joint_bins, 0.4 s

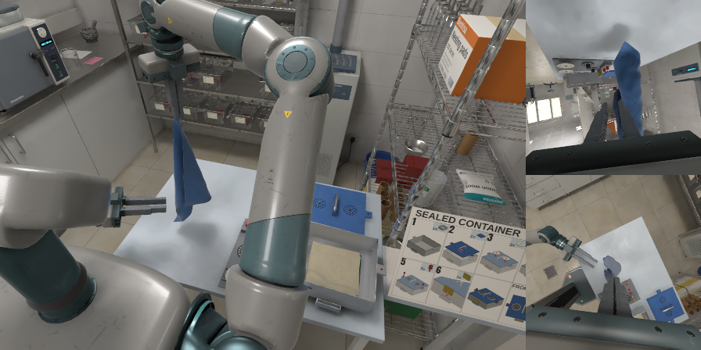R joints 130 3 -98 75 -52 88 16, 556 111 499, 8 11 -99, 83 -56 0, 2. L joints -7 42 4 134 92 -49 -39, 476 183 197, 48 -86 -19, 87 49 0, 24. Torso joints 768. Base. Camera -52 -285 912, 71 19 -68, 27 -96 2

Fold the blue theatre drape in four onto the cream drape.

128 128 128 128 128 128 128 6 141 114 107 128 98 131 143 49 128 128 128 128
